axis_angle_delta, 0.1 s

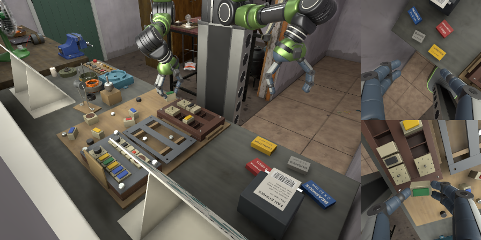R 303 -32 109, 3 0 -100, 91 -41 2, 38, tips 0 -28 145, 12 27 146, -12 28 146. L 232 396 216, 17 27 -95, 39 -90 -19, 80, tips 0 49 146, 12 -48 147, -12 -48 147. Base. Camera 941 479 558, -66 -48 -59, -57 82 -3

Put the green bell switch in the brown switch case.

right position: 2.7 6.1 0.1; rotation: 0.11 -0.05 0.99 8.1; gripper: 2.3; thumb: 0.0 1.0 -0.2; index: 0.0 -0.9 -0.2; middle: 0.0 -0.9 -0.2
left position: 0.0 0.0 0.0; rotation: -0.66 -0.75 -0.02 0.1; gripper: 8.0; thumb: 0.0 -0.1 0.0; index: 0.0 0.1 0.0; middle: 0.0 0.1 0.0
base: 0.0 0.0 0.0
